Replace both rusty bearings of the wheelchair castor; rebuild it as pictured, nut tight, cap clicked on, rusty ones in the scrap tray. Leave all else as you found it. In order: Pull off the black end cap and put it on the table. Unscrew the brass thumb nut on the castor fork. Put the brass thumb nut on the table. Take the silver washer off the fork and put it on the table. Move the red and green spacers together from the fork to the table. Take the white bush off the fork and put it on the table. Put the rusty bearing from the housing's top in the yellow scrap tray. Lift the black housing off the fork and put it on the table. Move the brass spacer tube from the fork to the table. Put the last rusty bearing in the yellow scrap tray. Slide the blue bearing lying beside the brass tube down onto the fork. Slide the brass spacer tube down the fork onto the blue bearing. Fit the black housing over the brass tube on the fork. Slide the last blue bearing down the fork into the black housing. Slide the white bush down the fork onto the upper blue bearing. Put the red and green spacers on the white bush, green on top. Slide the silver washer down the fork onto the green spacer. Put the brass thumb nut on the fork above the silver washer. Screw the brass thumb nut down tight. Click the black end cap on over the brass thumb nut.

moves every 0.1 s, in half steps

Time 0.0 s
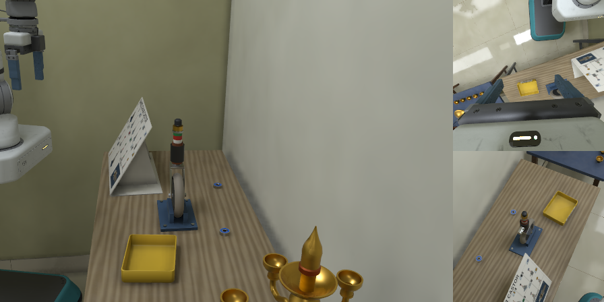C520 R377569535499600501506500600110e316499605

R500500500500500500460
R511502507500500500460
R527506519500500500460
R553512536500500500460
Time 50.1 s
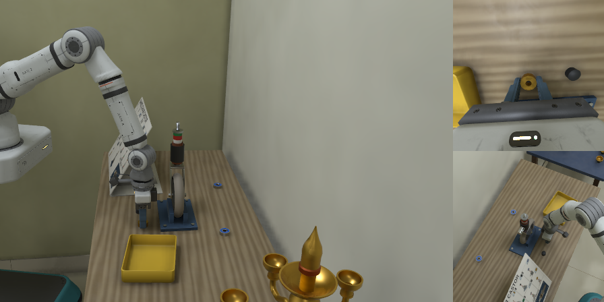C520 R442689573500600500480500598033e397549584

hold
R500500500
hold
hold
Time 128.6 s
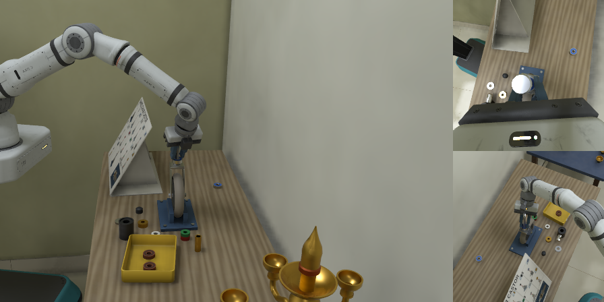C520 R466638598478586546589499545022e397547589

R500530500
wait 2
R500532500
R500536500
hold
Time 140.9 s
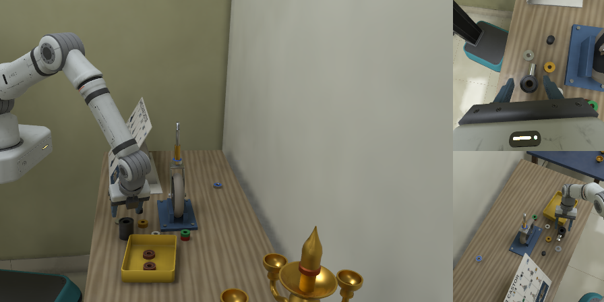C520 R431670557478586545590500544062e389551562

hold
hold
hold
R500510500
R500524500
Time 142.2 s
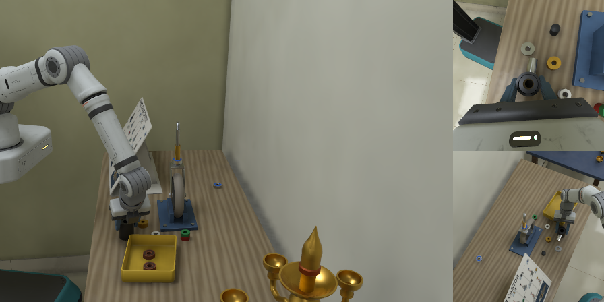C520 R431682557478587545590500544044e393559560

R500500500500500500490
R500500500500500500490
R500500500500500500490
hold
hold
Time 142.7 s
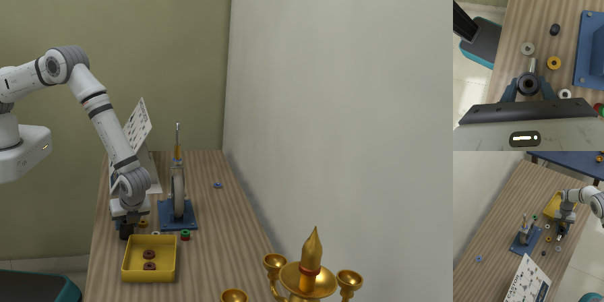C520 R431682557478586545590500544044e393559560

hold
R500478500
R500452500
R503416503
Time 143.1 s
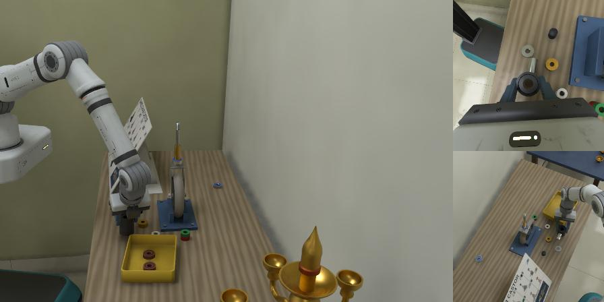C520 R431676557478587545590500544044e391556561

R505396509
R514384519
R522386529
R530390536
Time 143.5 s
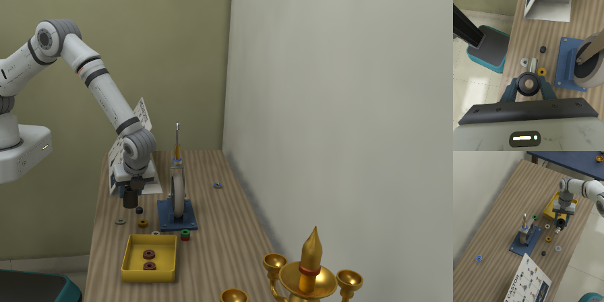C520 R435653561478587545590500544044e386543567

R535394543
R539398549
R542400552
R544400553
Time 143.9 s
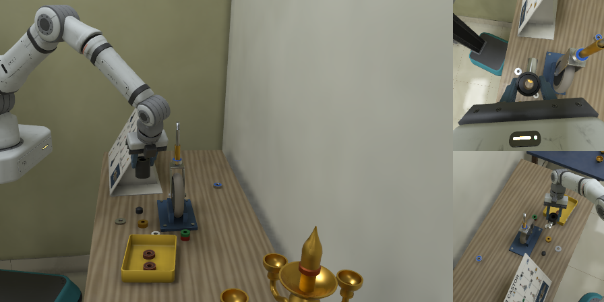C520 R443632571478587544590500544044e383534576

R544400553
R542400554
R542402554
R544404553
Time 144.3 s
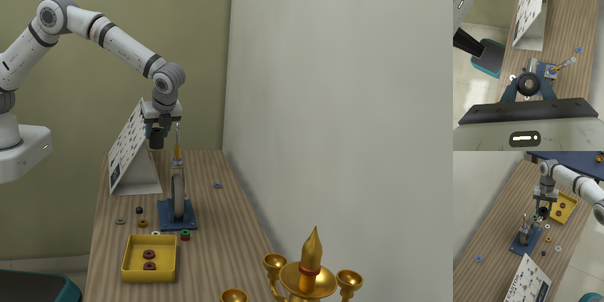C520 R452612582478587544590500544044e382530583

R547404554
R547408556
R545418557502500499500
R540444552
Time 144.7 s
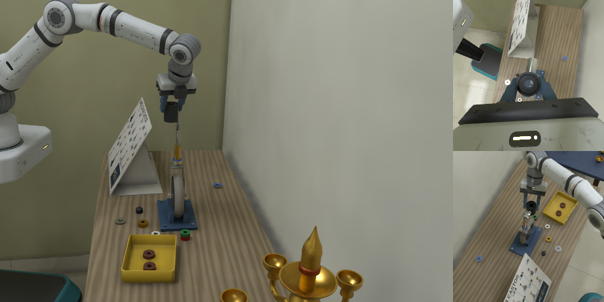C520 R462595593478587545590500545044e384530589

R532472542
R521504525
R512524511
R503522503
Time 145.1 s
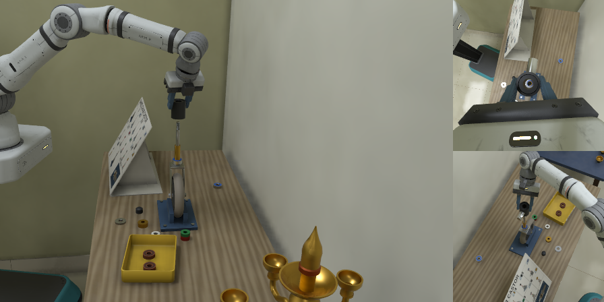C520 R466596598478587545590500544044e388534591

hold
hold
hold
R499510498
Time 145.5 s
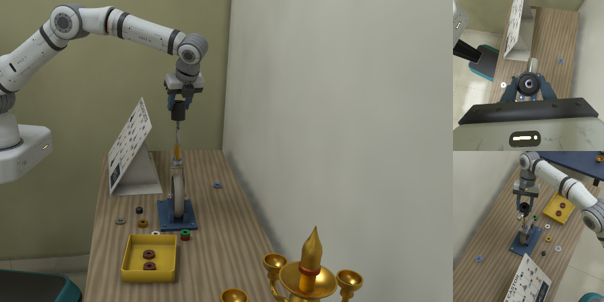C520 R466597598478587545590500544044e388534591

R499526498
R499548498
R500566500
R500574500
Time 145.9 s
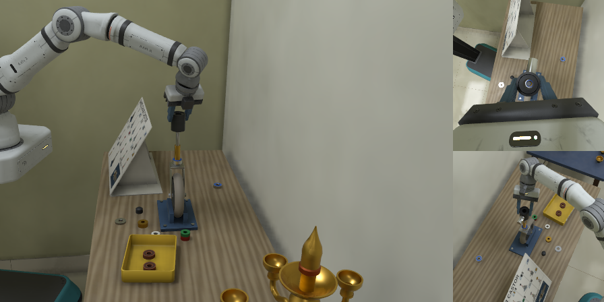C520 R466608598478586545590500544044e389535591

R500574500
R500558500
R500540500
R500526500
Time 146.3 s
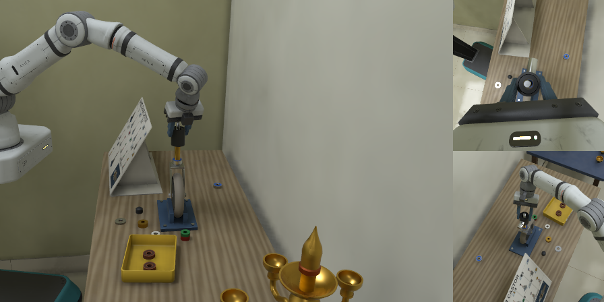C520 R466619598478587545590500544044e392539590

R497520499
R499510498
hold
hold
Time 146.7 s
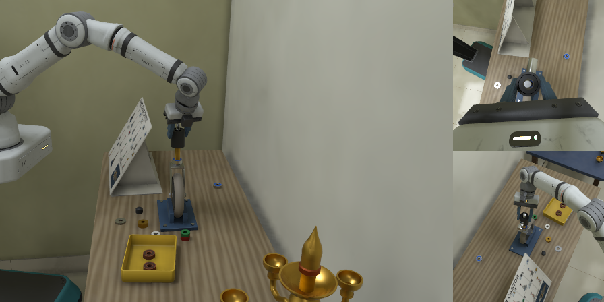C520 R466620598478586545590499544044e392539590

R499502498
R499496498
R499494498
R498492501
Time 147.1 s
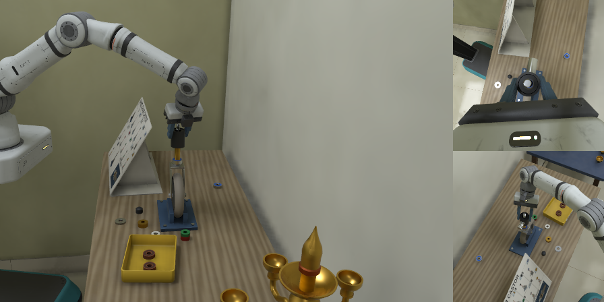C520 R466619598478587545590500544044e392539590

R498496501
R500502500
R500506500
R500510500
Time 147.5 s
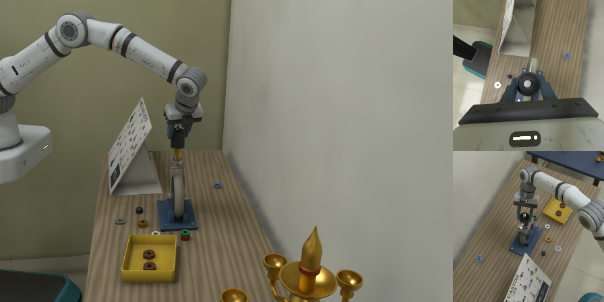C520 R466620598478587545590500544044e392539590

hold
hold
R498498501
hold
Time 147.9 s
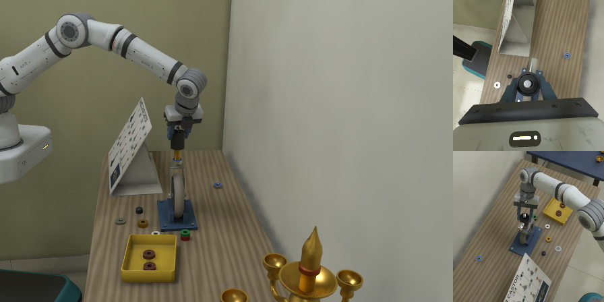C520 R465621598478587545590500544044e392539590

R500500500
R500514500
R499530498
R497542499
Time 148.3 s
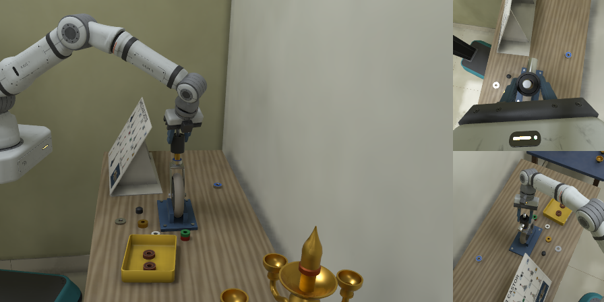C520 R465625598478587545590500545044e393540590

R500544500
R500534500
R500522500
R500510500
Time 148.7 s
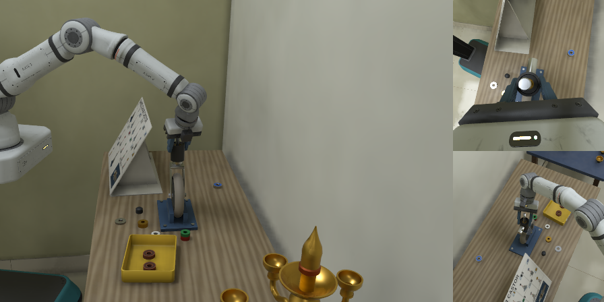C520 R466632598478587545590500544044e395543589

R498504501500500500518
hold
hold
R500502500
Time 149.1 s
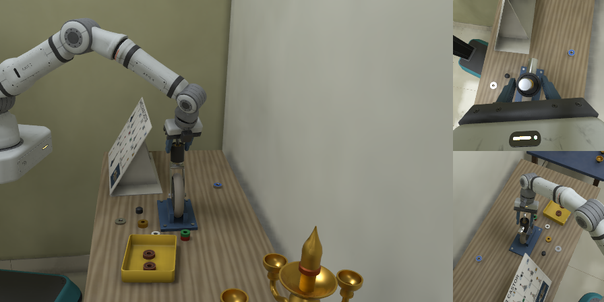C520 R465632598478587545590500544058e395543589

hold
hold
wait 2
R506484486
R516470472500500500489
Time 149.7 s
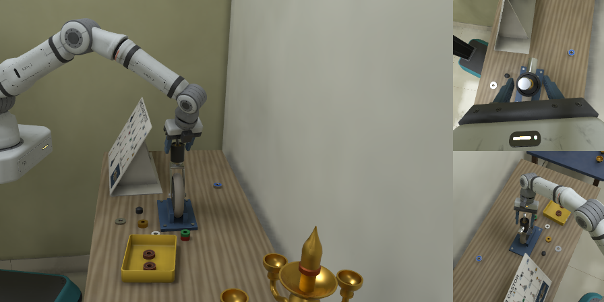C520 R466632597478586545590500545062e395544589

R532460462
R547462468500502500500
R558474486500516500500
R563492507500530500500
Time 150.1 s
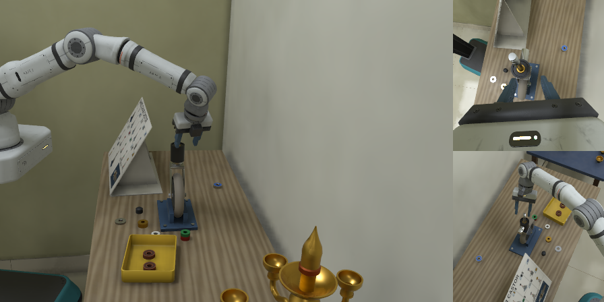C520 R475624591480587546591500541051e399551586

R572510529500536500500
R580520546500538500500
R578532561502540499500
R569536571501540497500
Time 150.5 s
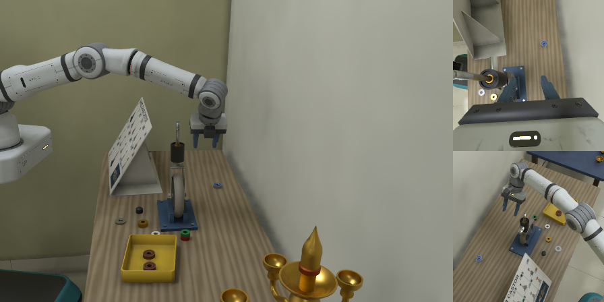C520 R490628600492586550599501516051e405561589

R555540573499540498500
R544540572500540500500
R530540568500540500500
R523538566501540497500
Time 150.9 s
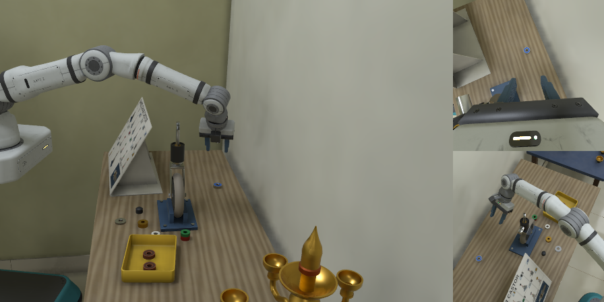C520 R499637614506587550599501488051e406563596

R515538567499540498500
R512542570500540500500
R508546573500540500500
R506548578499540498500
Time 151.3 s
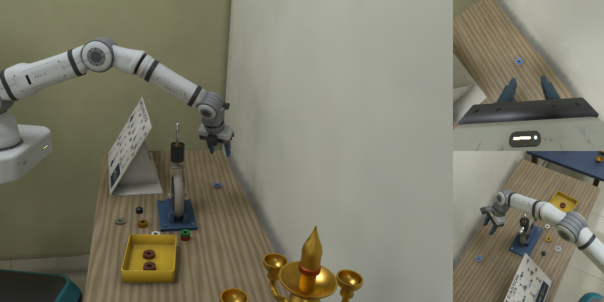C520 R502645628519587546592500460051e405558604

R501548577499540498500
R498550574500540500500
R499546561502540499500
R499546551502536499500
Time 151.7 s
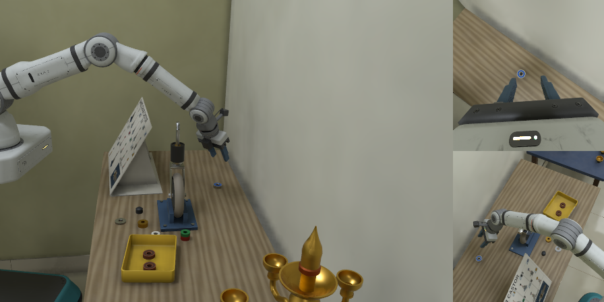C520 R502656643532587538577500436051e404556614

R500556546500528500500
R498572547500520500500
R498590540
R499592530
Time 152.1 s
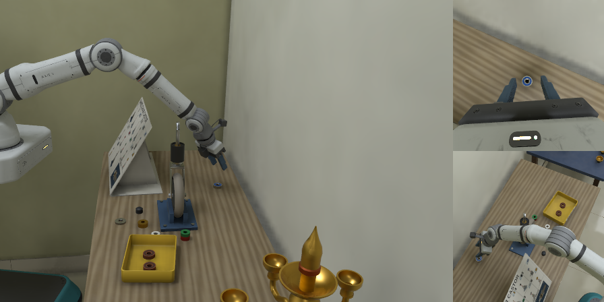C520 R502670652537587533566500425051e406563621

R499576515
R500552506
R498526501
R500512500
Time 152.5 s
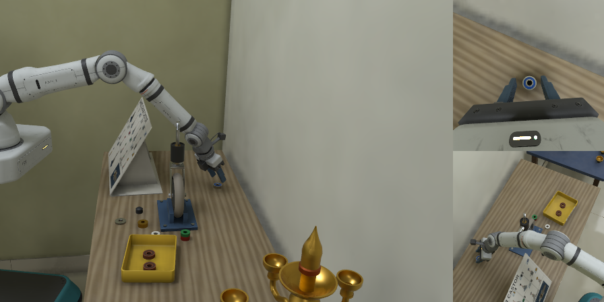C520 R502682654537587533566500425051e409571623

hold
hold
hold
R502512499
R504526501
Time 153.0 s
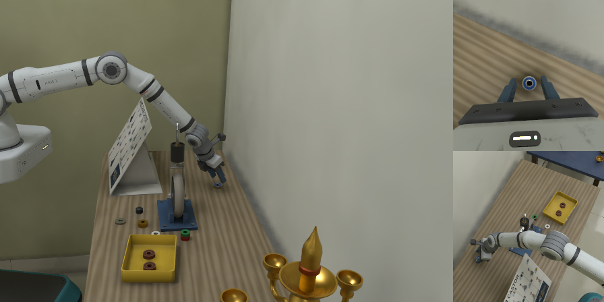C520 R502682654537586533566500425051e409572623

R504534501
R503528501500500500460
R500516500500500500460
R500506500500500500460
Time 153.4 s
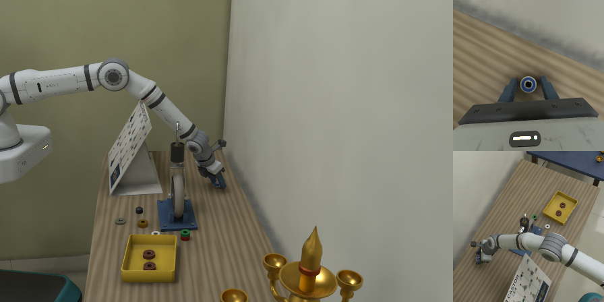C520 R503689655537587533566500425045e410578623

R500502500500500500460
R499500498500500500464
hold
hold
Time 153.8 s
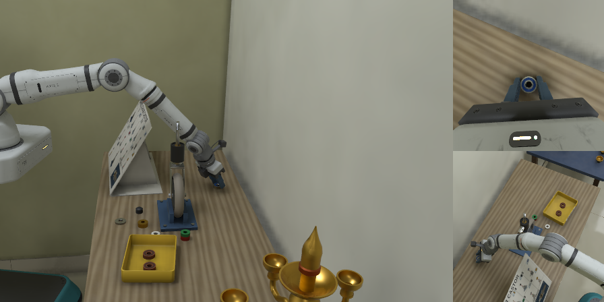C520 R503689654537587533566500425034e410578623

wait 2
R498480501
R497454499
R496420493
R491404484500498500500
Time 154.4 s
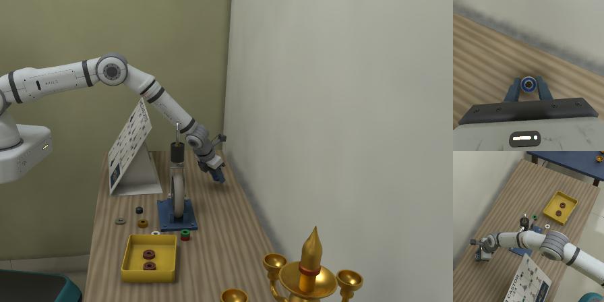C520 R502681654537587533566500425034e409571622

R486406481500486500500
R483420480498472501500
R481422479498464501500
R479414473500462500500
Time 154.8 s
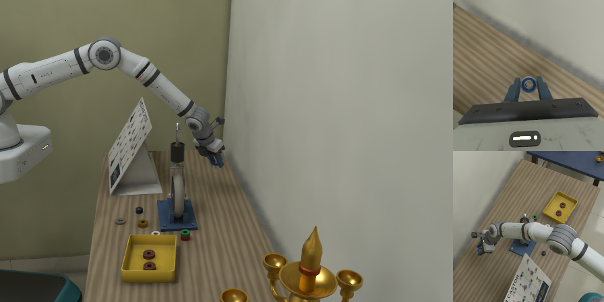C520 R500665650533587537575500434034e405558618

R475404468500460500500
R473402462500460500500
R470404459501460502500
R467408456501462502500
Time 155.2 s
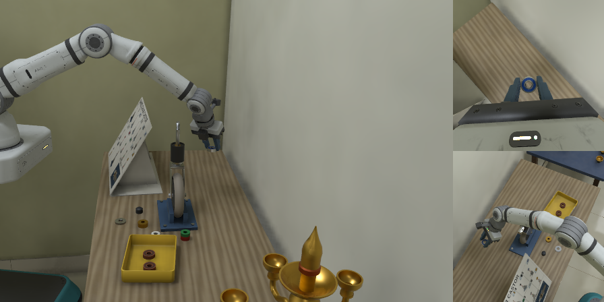C520 R494644643520587546592500460034e400548611

R466414454500462500500
R465416450500460500500
R461418443500460500500
R457418438498460501500
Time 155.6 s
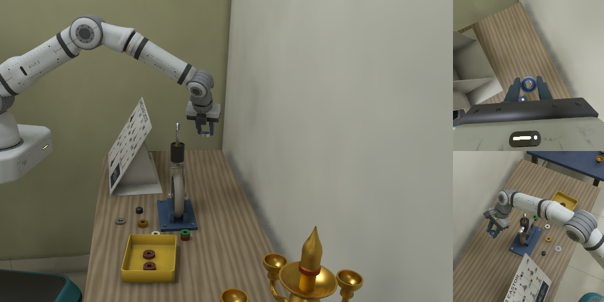C520 R487626632507586550599499487034e396541605

R455420432498460501500
R452424429499460503500
R450432422501460502500
R449436420501462502500
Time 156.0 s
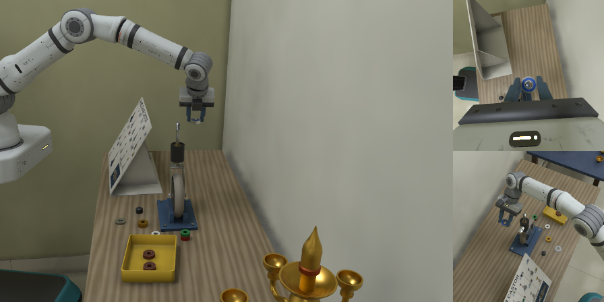C520 R479612620495587550599500511034e392536598

R454446427500462500500
R459460436498462501500
R463474444498468501500
R470486451500476500500
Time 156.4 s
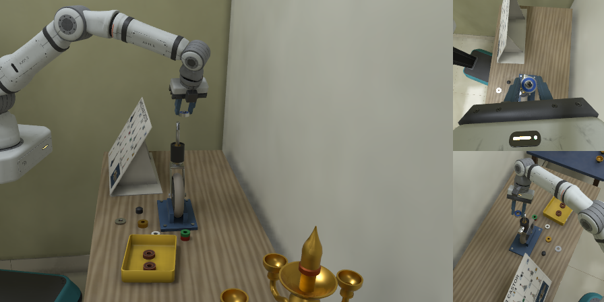C520 R469602605482587546593500537034e389535593

R478502463500486500500
R486516475
R493516490
hold
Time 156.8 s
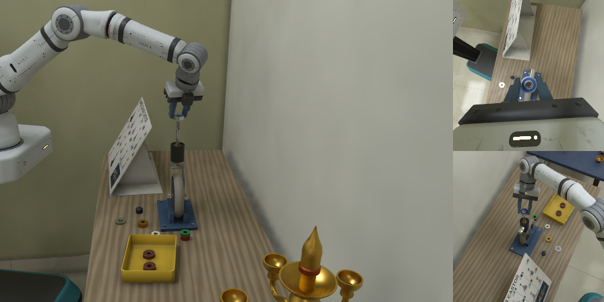C520 R465603598478587545589500545034e389534591

hold
hold
R503508501
R501518502
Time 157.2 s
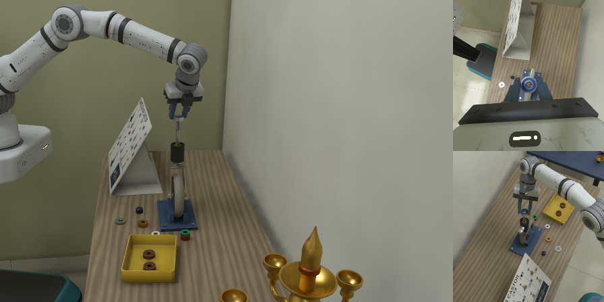C520 R465604598478587545589500545034e389535591

R501526502
R500528500
R500528500
R500532500
